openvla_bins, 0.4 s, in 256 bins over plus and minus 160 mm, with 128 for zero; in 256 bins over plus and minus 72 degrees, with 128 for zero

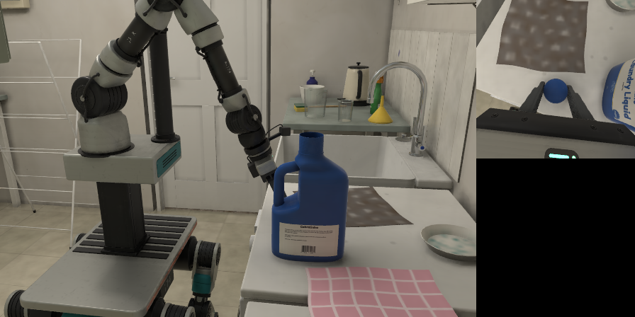R 133 132 1109, 44 85 30, 6 31 -95, 57. Camera 504, -2 -95 -31

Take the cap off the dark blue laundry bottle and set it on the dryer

128 132 130 128 128 128 84
